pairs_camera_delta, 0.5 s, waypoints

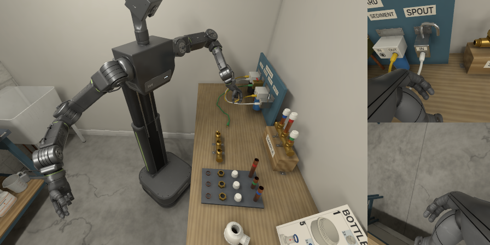R -415 311 595, 66 67 -32, -44 70 56, 33, tips 13 16 104, 20 62 105, 6 62 105, -8 34 56, -18 33 50. L 358 -141 1159, -4 98 18, -91 4 -40, 33, tips 13 -16 104, 20 -62 105, 5 -62 105, -8 -33 56, -18 -33 50. Base. Camera 1723, -5 -75 -66

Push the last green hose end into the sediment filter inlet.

R: position x=+0 y=+0 z=+0 grip=+1 thumb thumb_x=+0 thumb_y=-1 thumb_z=+0 index index_x=+0 index_y=+1 index_z=+0 middle middle_x=+0 middle_y=+0 middle_z=+0 ring ring_x=-1 ring_y=+0 ring_z=+0 little little_x=+0 little_y=+0 little_z=+0 | L: position x=-26 y=+62 z=+51 rotation rx=+11.8 ry=+34.8 rz=+11.0 grip=+1 thumb thumb_x=+0 thumb_y=+0 thumb_z=+1 index index_x=+0 index_y=+0 index_z=+0 middle middle_x=+0 middle_y=+0 middle_z=+0 ring ring_x=+0 ring_y=+0 ring_z=+0 little little_x=-1 little_y=+0 little_z=-1 | base forward=+0 left=+0 turn_left=+0.0
